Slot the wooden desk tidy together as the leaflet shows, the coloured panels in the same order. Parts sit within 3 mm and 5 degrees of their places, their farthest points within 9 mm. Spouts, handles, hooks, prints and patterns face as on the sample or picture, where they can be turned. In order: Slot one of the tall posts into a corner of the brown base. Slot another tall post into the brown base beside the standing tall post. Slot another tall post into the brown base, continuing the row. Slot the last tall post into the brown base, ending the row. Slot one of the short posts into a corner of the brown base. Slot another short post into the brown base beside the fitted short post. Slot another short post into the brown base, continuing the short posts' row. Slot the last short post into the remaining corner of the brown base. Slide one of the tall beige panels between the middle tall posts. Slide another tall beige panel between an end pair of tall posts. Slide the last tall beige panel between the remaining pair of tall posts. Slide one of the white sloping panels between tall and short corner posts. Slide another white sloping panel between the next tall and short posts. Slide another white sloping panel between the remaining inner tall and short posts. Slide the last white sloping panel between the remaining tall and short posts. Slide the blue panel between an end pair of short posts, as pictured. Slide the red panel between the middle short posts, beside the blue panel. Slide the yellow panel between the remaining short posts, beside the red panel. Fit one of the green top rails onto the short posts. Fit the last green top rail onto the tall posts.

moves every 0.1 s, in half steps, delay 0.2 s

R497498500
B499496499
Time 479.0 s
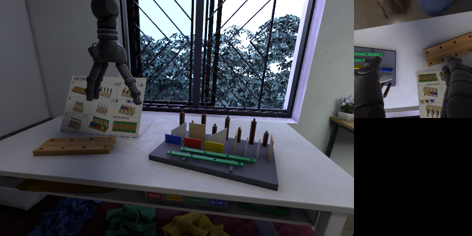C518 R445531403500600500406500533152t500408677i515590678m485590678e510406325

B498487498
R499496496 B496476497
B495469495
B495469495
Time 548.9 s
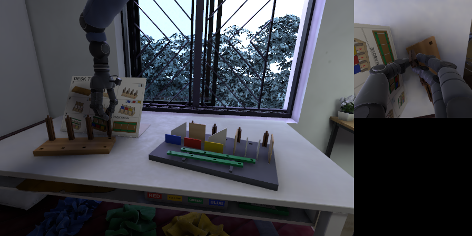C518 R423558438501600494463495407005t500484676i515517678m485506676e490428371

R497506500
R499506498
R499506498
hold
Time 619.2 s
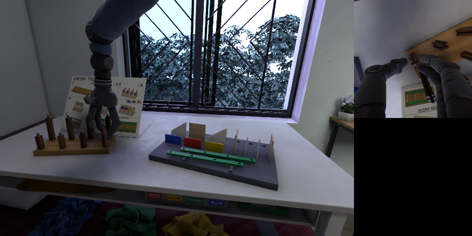C518 R428568418493600499409494541026t500475676i515524678m485523678e509439353

R496462498
R494454500500500497500e493468501
R487462501496500490500e477466523
R479474503494500484500
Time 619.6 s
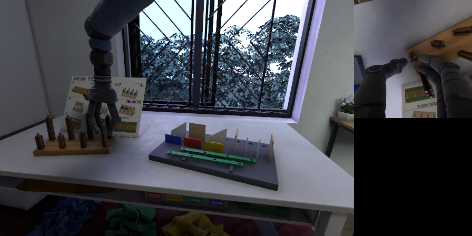C518 R428563418493600500409494541026t500475676i515524678m485524678e509434353

R468486506492500478500
R466492506490500474500e412460579
R470494505492498475500e411452572
R479496503494498481500e425462554
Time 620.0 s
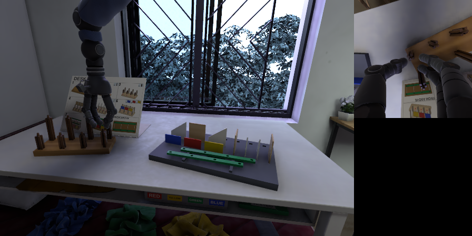C518 R423559419507600494409509541027t500475676i515524678m485524678e496427366

R487504501498500489500e451486535
R493514498498500494500
R496516498
R497514500
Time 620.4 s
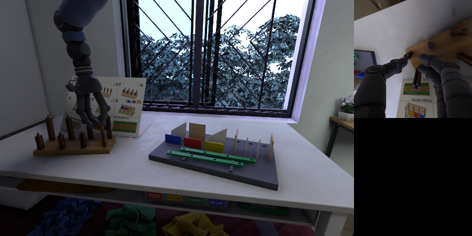C518 R421559419517598492410519540027t500475676i515524678m485524678e485422374

R497512500
R496512498
R496514498t500499501
R499518498
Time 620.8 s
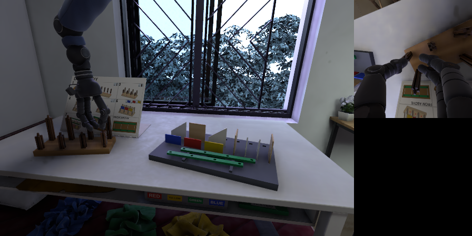C518 R421562419517598491410519540026t500476676i515524678m485524678e484424375

R500522497500500500500t500498502
R500522497
Rt500497502
R500512497
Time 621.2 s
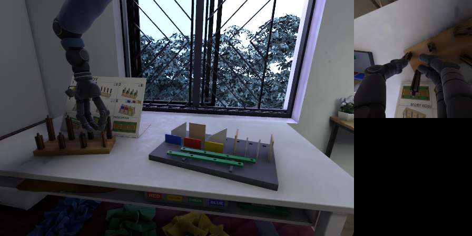C518 R420564419519598491410521540025t500476676i515524678m485524678e482426376

Rt500496503
hold
hold
hold
